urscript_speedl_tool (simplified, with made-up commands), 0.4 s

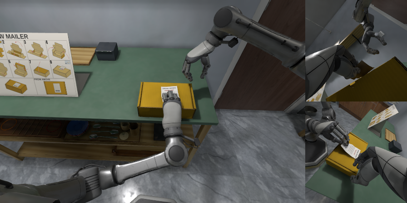R 192 415 496, 20 97 -12, -98 21 5, 32, tips 15 27 134, 25 75 135, 6 75 135, -11 76 131. L 75 456 408, -7 38 92, 3 93 -37, 0, tips 18 -46 133, 23 -57 134, 7 -56 135, -11 -51 129. Base. Camera 561, 0 76 65, 100 0 0

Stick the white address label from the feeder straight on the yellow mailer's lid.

right: speedl(in_tool([0.008, 0.090, -0.007, 0.00, 0.00, 0.00]), a=5)
right: rq_move(176)
right: set_thumb([0.000, 0.000, 0.000])
right: set_index([0.000, 0.000, 0.000])
right: set_middle([0.000, 0.000, 0.000])
right: set_ring([0.000, 0.000, 0.000])
left: speedl(in_tool([0.000, -0.006, 0.002, 0.00, 0.00, 0.01]), a=5)
left: rq_move(255)
left: set_thumb([-0.004, 0.001, 0.003])
left: set_index([0.000, 0.000, 0.000])
left: set_middle([0.000, 0.000, 0.000])
left: set_ring([0.000, 0.000, 0.000])
set_base([0.000, 0.000, 0.000])
